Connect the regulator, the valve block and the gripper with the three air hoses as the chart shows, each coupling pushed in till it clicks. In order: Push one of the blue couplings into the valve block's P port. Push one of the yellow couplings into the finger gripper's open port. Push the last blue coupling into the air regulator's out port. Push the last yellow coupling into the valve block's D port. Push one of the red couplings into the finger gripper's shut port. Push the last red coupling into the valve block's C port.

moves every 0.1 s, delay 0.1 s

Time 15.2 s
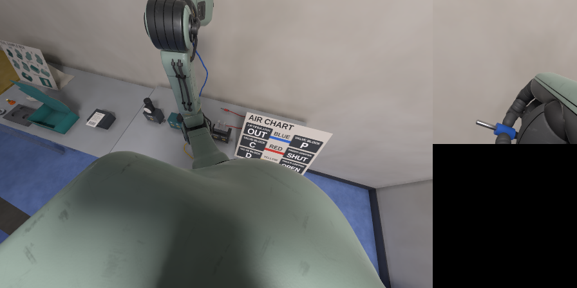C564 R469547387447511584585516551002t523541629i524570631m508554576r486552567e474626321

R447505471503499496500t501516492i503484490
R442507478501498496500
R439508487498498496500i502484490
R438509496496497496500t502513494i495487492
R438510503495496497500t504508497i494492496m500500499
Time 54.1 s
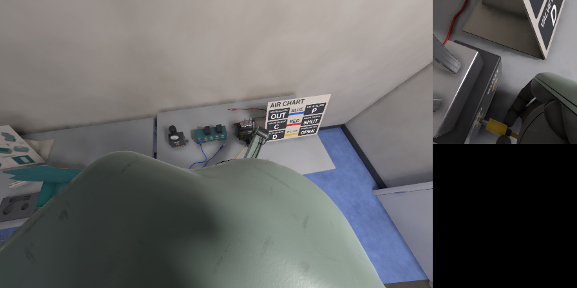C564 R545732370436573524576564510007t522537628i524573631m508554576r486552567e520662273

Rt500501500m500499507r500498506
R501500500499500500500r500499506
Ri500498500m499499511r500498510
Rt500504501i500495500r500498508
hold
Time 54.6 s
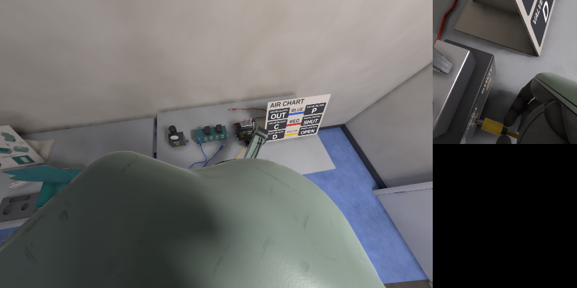C564 R545733369436573524576564506005t522538628i524573631m508552588r487549578e519662273

Rt500504500i501495500m500500502
Rt500503500i501495500
Rt500503500i501495500
Rt500499500i500499500
Rt501505497i501495497m500500498r500500498
Rt502511493i502489492m500500496r500500496
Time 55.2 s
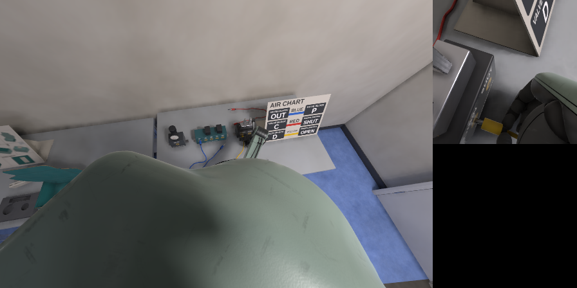C564 R545732369436573524576564506000t522541629i525567631m508552590r487548580e519662273

Rt502516491i503485490
Rt502516492i503484491m500500496r500500496
Ri503485492m500500496r500500497
Rm500500496r500500497
R499499504t502516492m500500496r500501497
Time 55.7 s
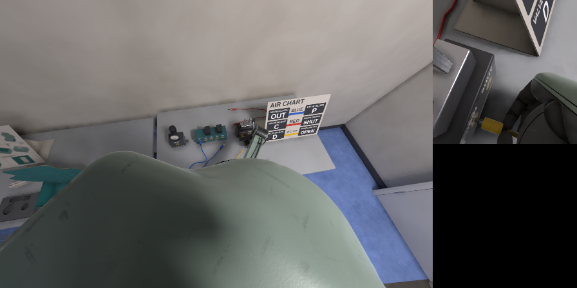C564 R545733369436573524576564506000t522543628i525565630m508552583r487548574e519662273

R498498507i503485491m500500496r500501497
R498497510
R497498511t503516492m500500497r500501497
R497498513
R497498513m500501498r500501498
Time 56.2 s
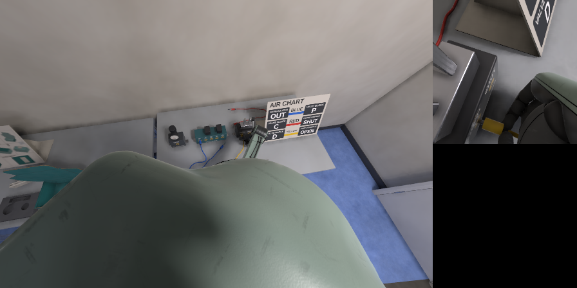C564 R544732371436573524576565505000t521544628i525565630m508552578r487550570e520661276

R497498512m500501498r500501498
R498498511
R498497510
R497497511
hold
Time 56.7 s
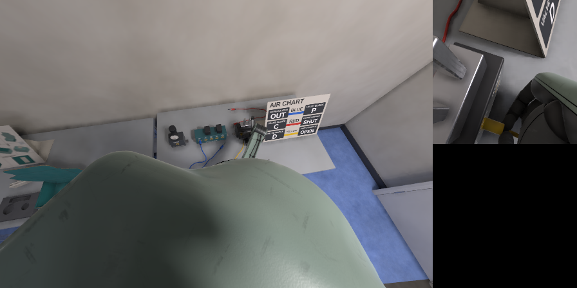C564 R544733373436573524576565505000t521544628i525566630m508553576r486551567e520661278

hold
R498498506
R499498502
R499498499
R499498498
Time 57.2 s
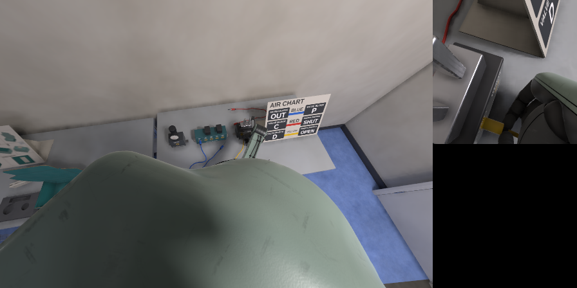C564 R544732372436573524576564506000t521544628i525566630m508553576r486551567e520661275

R499498498
hold
hold
R499499500
R499499501m500501500r500501500
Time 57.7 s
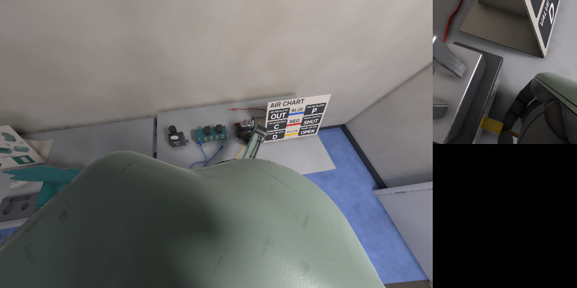C564 R544732371436573524576564506000t522544628i525566630m508553576r486551567e520661275

Rt502511494i502489494m500500503r500500503
R499498501t501502498i500500498m500498508r500497507
Rt501496500i499507500m500500509r500498508
Rt501495500i499507500m500500509r500499507
Rt501494501i499506501m500500506r500500506
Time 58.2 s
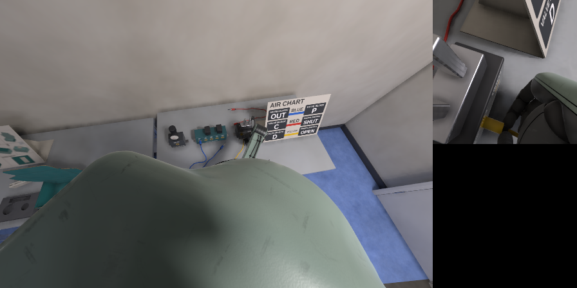C564 R544732372436573524576564506002t522541628i524572630m508553585r486549575e520661275

Rt500497501m500499504
R500501500i500501500m500500502
R501499499t500499500i500501500
R507491497500500499500t500496500i500504500
R512483494500502497500t500494501i499505500
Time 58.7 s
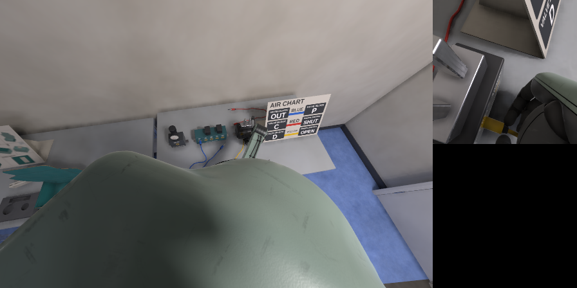C564 R545730371437574524577564506008t522537629i524576631m508552589r487549579e520661275

R506475491498508490500t500495500
R493472490496514484500t500498500
R475477489496516483500
R462486487496516486500
R456496486497516488500
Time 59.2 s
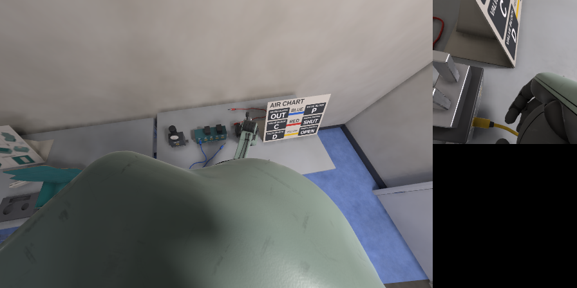C564 R540719366464588531589543483014t522533629i523580631m508552589r487549579e511664266

R453507485498515490500
R451514484499515491500
R450517483500515492500
R450519483500515492500
R455518484500515492500
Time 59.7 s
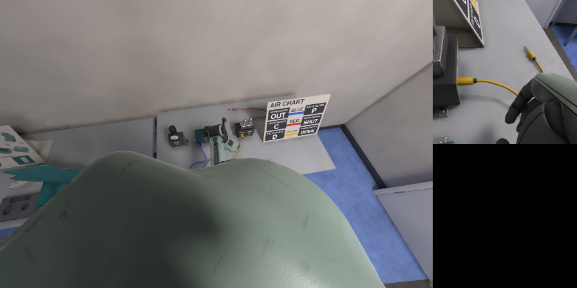C564 R517724358489592537587527459014t522533629i523580631m508552589r487549579e505665261

R462516487501514492500
R474512491501511493500
R486506495501509495500
R494503498501506498500
R498501499
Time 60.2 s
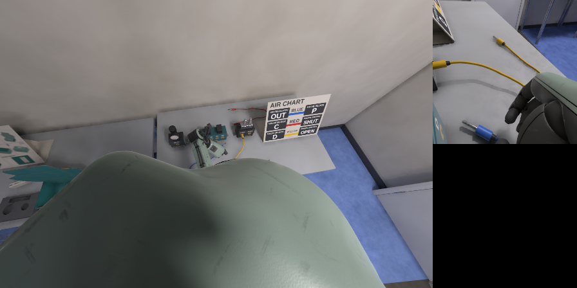C564 R503731353510591540578517440014t522533629i523580631m508552589r487549579e499664265

hold
hold
R502505504496501496500t500501500i500499500
R504510509493503492500t500502499i500498499
R506514511493504491500t500504498i501496498m500500498r500500498
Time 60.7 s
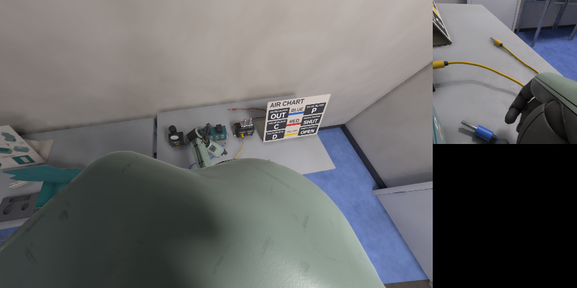C564 R504733355516592535578510438013t522534629i523579631m508552589r487549579e496663272

R507518510494503493500t500501500i500499500m500500501r500499500
R507518508496502495500t500502499i500498499m500500499r500500499
R505517506498501498500t500499501i500501501m500500501r500500502
R503511503r500500501
R501504501
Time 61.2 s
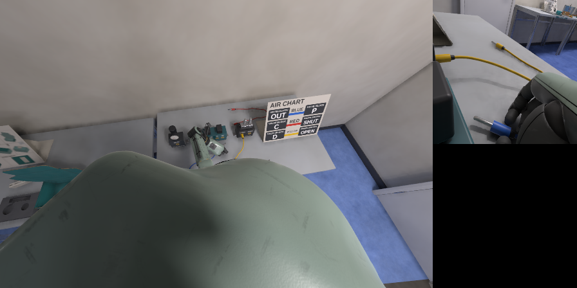C564 R508742359525593528576499435010t522536628i524578630m508552589r487548580e493658284

R500501500
hold
Rt500503501i500496500
Rt499504500i500495500
hold
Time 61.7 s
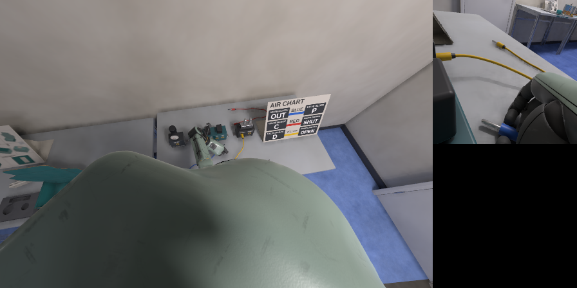C564 R508742359525593528576500435008t523537628i524576630m508552589r487548580e493658284

Ri501495500
Ri501495500
Rt500501501i501495500
Rt500501499i500497498
Rt501507496i501493495m500500497r500500497
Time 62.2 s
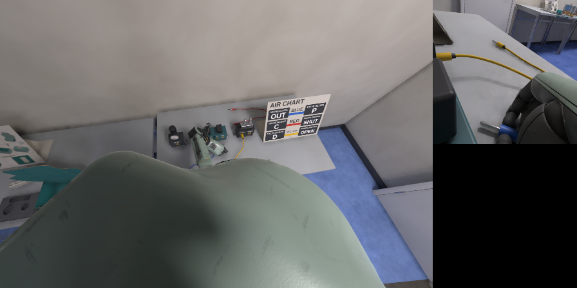C564 R508742359525593528576500435003t522539628i524570631m508552589r487548580e493658284

Rt502513493i503487492m500500496r500500496
Rt501512495i502489494
Rt501508498i501492497m500500496r500500497
R500499500t501506499i500494498m500500496r500500497
R499496499i501494498m500500496r500500497
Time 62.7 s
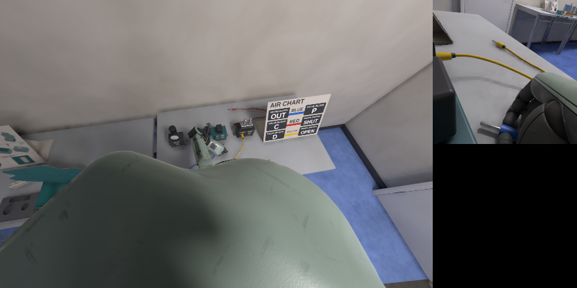C564 R508742359525593528576500435001t522540627i525569630m508553583r487548574e493658284

R498491497m500500496r500501497
R496485495m500500496r500501497
R495481494
R496481495t501508497i501492496m500501497r500501497
R498484497t501509496i501490495
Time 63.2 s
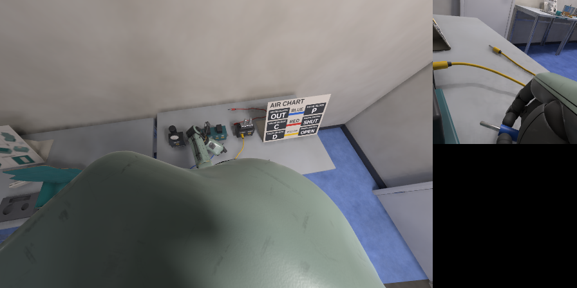C564 R506734356524593528576500435002t522540628i525569631m508553578r487550570e494660279

R499490499t502511495i502489494m500501498r500501498
R500495500r500501498
R500498500t501507497i501494496m500501499
Rt501506498i501494497r500501499
hold
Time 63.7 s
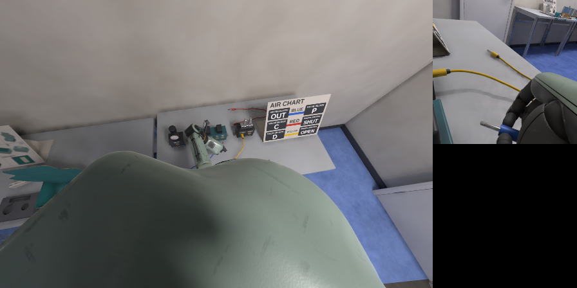C564 R505731356525593528576500435002t522540628i524569630m508554576r486551567e494660278

hold
R499491498503497502500
R497482495506495504500
R493476491508494506500t501507497i501493496
R490474488509493507500t502509496i502491495
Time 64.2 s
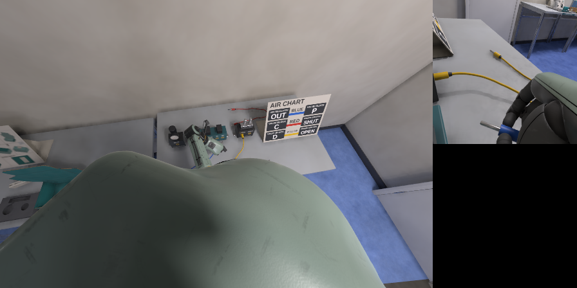C564 R504725354519592534579506439002t522540628i524569630m508555575r486552567e496662272

R488473487509492507500t502511495i502489494
R483471485510491508500t502513494i502488493
R478468483510490509500t502514493i503486492
R472470481510489511500t502515493
R462478481510486513500t502516493i503484492
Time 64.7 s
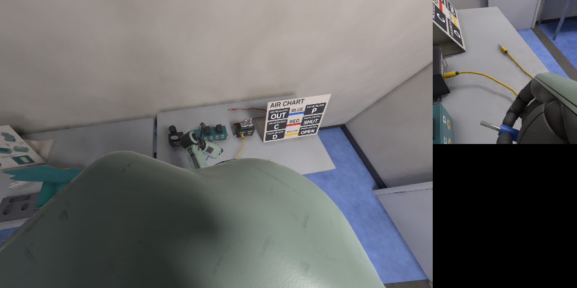C564 R494709347498585552585529456002t522541627i525569630m508555575r486552567e503666253

R453488482508484513500
R447497484505484513500
R445505487502484512500
R445510490499484511500
R446516493498484510500
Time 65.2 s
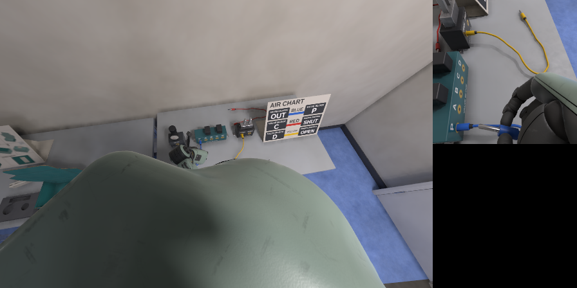C564 R465706338464576555584551484001t521541628i528568631m508555575r486552567e509666242

R450525499496485508500t505516492
R455533505495485507500
R460538510495486506500
R466538513495488504500
R474532514496489503500t502517492i500483491
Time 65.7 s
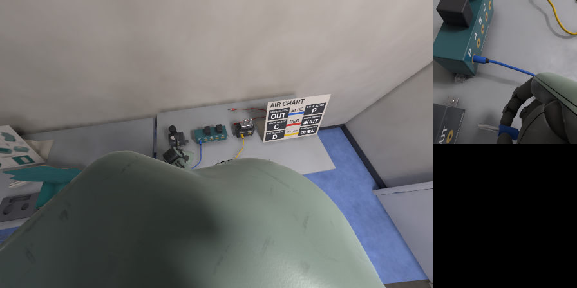C564 R438724340442574535579561502001t522541628i528568631m508555575r486552567e502666250

R482524514497491503500
R489516513497494502500
R495510510498496502500
hold
R500501501i503484490
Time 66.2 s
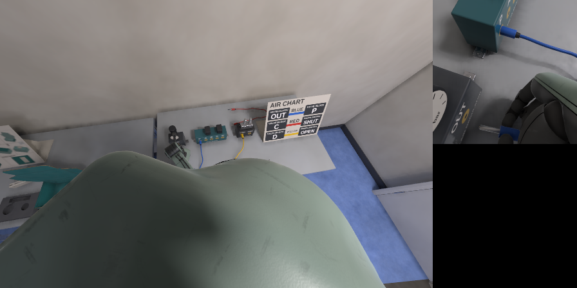C564 R432732345436573525576564508001t520541628i525568631m508555575r486552567e498665257

Rt504512494i502488493
Rt503508497i501492496m500500499
hold
Rm500499500
Rm500500501
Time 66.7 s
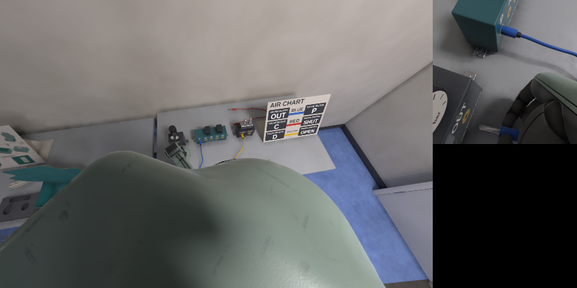C564 R432732345436573525576564508002t520540629i524568631m508554575r486552567e498665257

R500500500
hold
hold
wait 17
R500499503497503499500
R500498507493506498500
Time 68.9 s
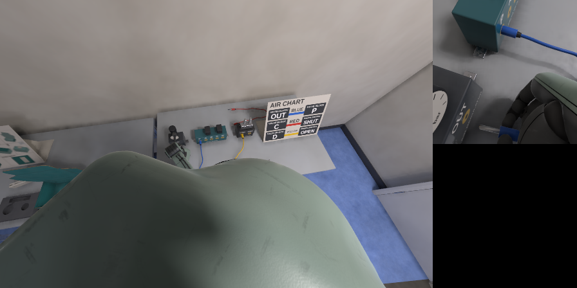C564 R432732346436573525576564507002t520540629i524568631m508554576r486552567e498665257

R499498511493507498500t501510496i502490495
R498499514495505498500t501509496i502491495
R498500513497503499500
R498500510t502510496i502490495
R499499505t502509496i501491495
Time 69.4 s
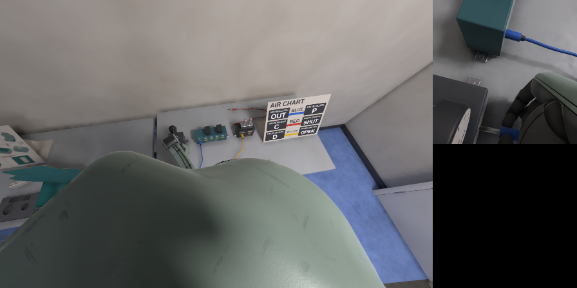C564 R432732352441577524578562494002t520540629i525568631m508554576r486552567e491663266

R500499502
hold
Ri502491495
hold
R499500504
R499500507
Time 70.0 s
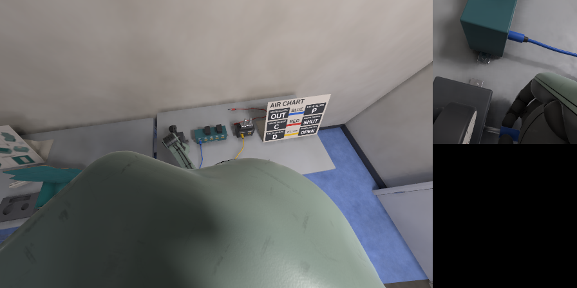C564 R432732353441577524578562494002t520540629i525568631m508554576r486552567e490663268

R499499508
R498499508t502510496
R498499508t503511495i502489494
R499499506t502509496i501491495
R499499503t501503499i500497499
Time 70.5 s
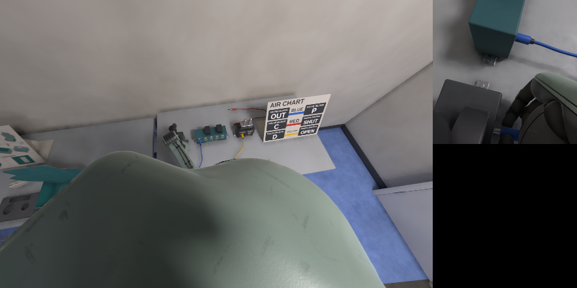C564 R431732356441577524578562494002t519541628i525568631m508554576r486552567e489662270

R500499501t500499500i501500500
R500499500i501500500
R500500498501499500500t500499500i500500499
R500503486507497501500t501499500i500501499
R501505476512495502500t500496500i499503499
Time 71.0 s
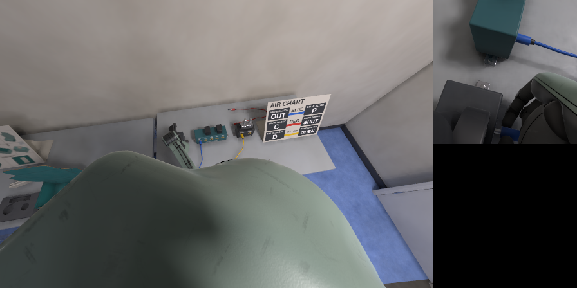C564 R431732355440576525578562497004t519539629i525570632m508554576r486552567e491663266

R502503480509496502500t500495500i499504500
hold
Rt502500500i500503500m500499506r500498506
R500502501500500500500t503502500i500497499m500498514r500497513
R500501500t503505500i501494499
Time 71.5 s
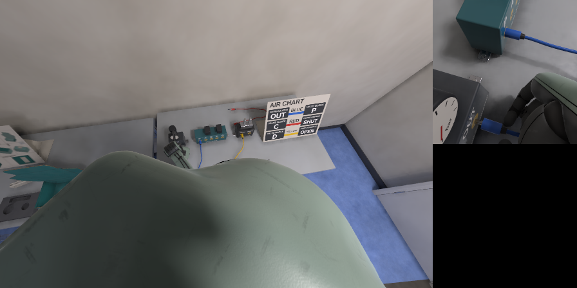C564 R431733350437572530577564506010t520535629i524575631m508554579r487550570e496665259

Rt502505500
Ri501495500
Ri500495500
Rt500502500i499500500
Rt500504500i500501500
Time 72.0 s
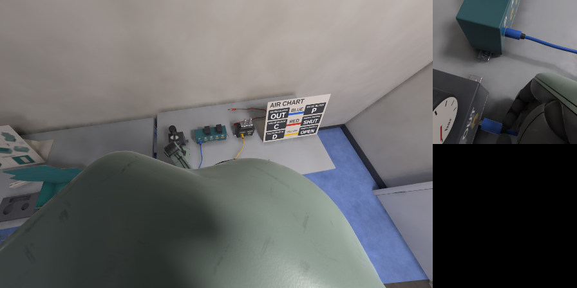C564 R431733349437572530577564506000t522540629i525567631m508552589r487548580e496665259

Rt500504500
Rt500502499i500497499
Rt501507496i502491496m500500497r500500497
R500500501t501511494i502487494m500499496r500500496
R499499504t501512494i502488494
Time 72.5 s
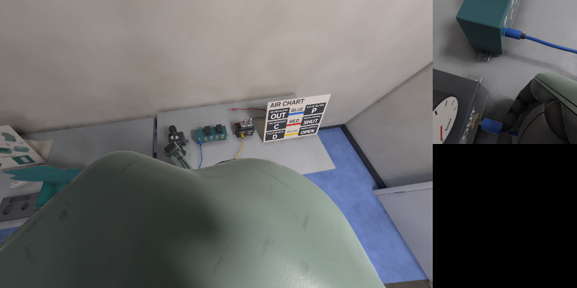C564 R431733349437572530577564506000t522543629i525567630m508552589r487549579e496665259

R498498507i502488494m500500496r500500497
R497498510t503514493i503487493m500500496r500500497
R497497512t503516492i503485492m500500496r500500497
R496497513t503516491i503484491m500500496r500501497
R496498513m500500496r500501497
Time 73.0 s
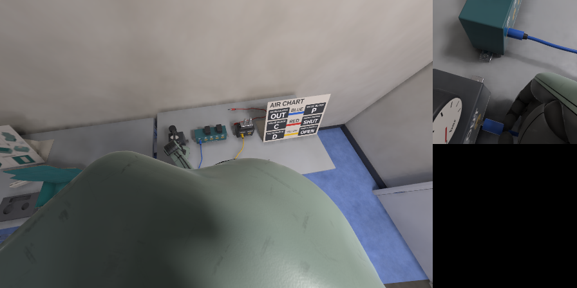C564 R431732352438572530577564506000t521544628i525566630m508552582r487549573e495665261

R497498512t503516491m500500496r500501497
R497497511m500501497r500501497
R497497511
R497497512
Rm500501499r500501498
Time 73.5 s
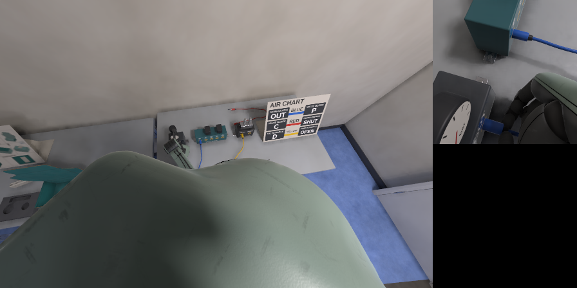C564 R431733354438573530577564506000t521544628i526566630m508553577r486551569e493664264

R496497512
hold
hold
R497497506
R498497501
R499497499
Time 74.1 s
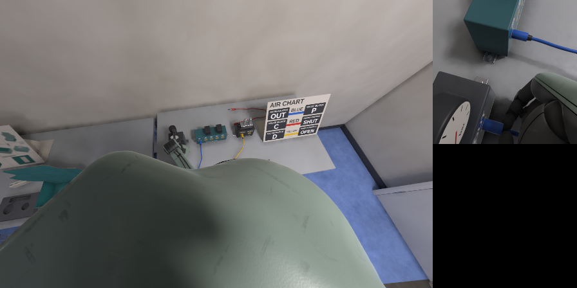C564 R431733353438572530577564506000t521544628i526566630m508554576r486551567e494665262

R500497498
R500498498
hold
hold
R500498500
R499498501t503516491
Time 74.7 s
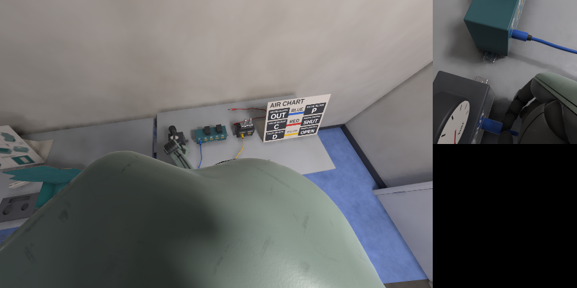C564 R431732352437572530577564506000t522544628i526566631m508554576r486551567e494665261

Rt502511494i501489493m500499503r500499503
Rt501502498i499499498m500500507r500498506
Rt501496500i499506500m500499512r500496509
Rt501495500i499507500r500497509
R500500500t500494501i499507500r500500509
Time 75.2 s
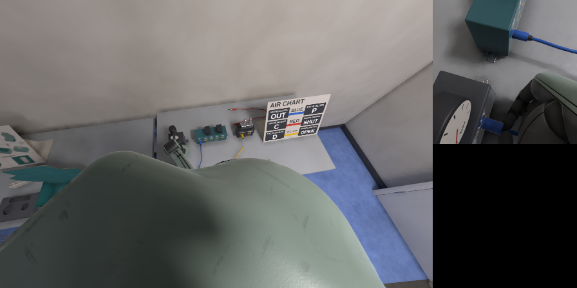C564 R430732352437572530577564506000t522543628i524569630m508553583r487549573e494665261

Rt500497501m500500502r500501507
Rt500499500i500501500r500501505
R502499499t500499500i500501500r500501503
R509491495500501499500t500496500i500503500r500501501
R518481491500503499500t500494501i499505500
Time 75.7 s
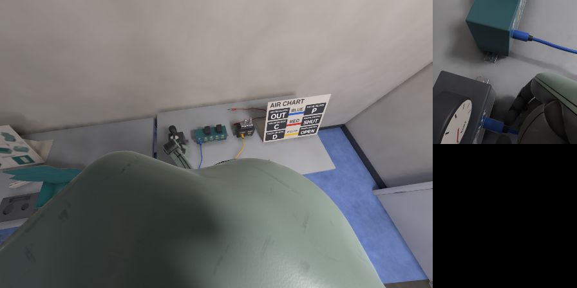C564 R431731352438572530577564506007t522538629i524576630m508552589r487549583e495665260

R531474488500509498500t500495500r500500498
R543471486500515496500r500499497
R552475487500517495500r500499497
R557482489500518494500
R559489491499518494500
